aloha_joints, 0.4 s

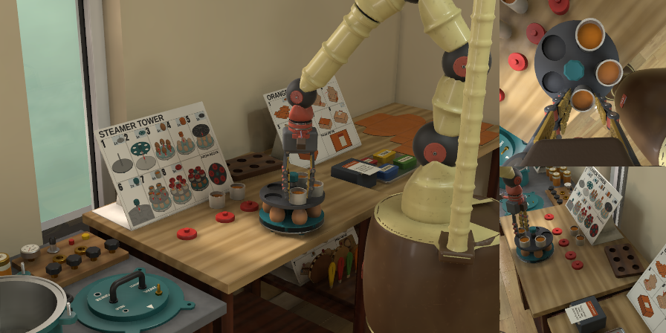R joints 8 -12 37 119 0 36 67, 396 -49 127, 1 0 -100, -97 -26 -1, 48. Torso joints 226. Base. Camera 75 1824 928, 22 -91 -36, -97 -24 0
[0.140, -0.208, 0.638, 2.071, 0.008, 0.632, 1.164, 0.36, 0.226, 0.000, 0.000, 0.000]

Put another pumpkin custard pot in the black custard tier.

[0.140, -0.204, 0.638, 2.068, 0.006, 0.637, 1.165, 0.48, 0.226, 0.000, 0.000, 0.000]
